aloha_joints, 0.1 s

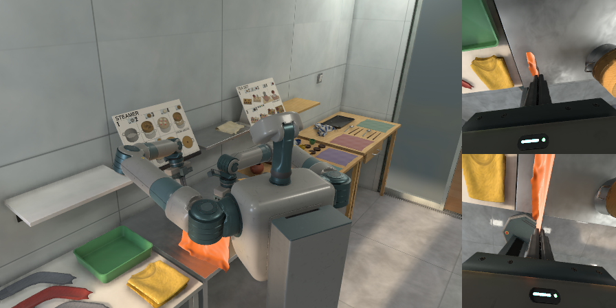R joints 86 14 -86 125 88 -94 -96, 415 13 248, 0 0 -100, 43 -90 0, 2. L joints 100 24 -110 77 118 -81 -107, 648 124 246, -25 -12 -96, 43 -90 0, 2. Torso joints 794. Base. Camera -769 562 1126, 83 -39 -40, -42 -91 1
[1.742, 0.419, -1.914, 1.347, 2.055, -1.417, -1.873, 0.01, 1.507, 0.253, -1.507, 2.174, 1.541, -1.645, -1.672, 0.01, 0.794, 0.000, 0.000, 0.000]

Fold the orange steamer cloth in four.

[1.710, 0.367, -1.914, 1.301, 2.030, -1.391, -1.865, 0.00, 1.478, 0.313, -1.531, 2.186, 1.500, -1.631, -1.720, 0.00, 0.794, 0.000, 0.000, 0.000]
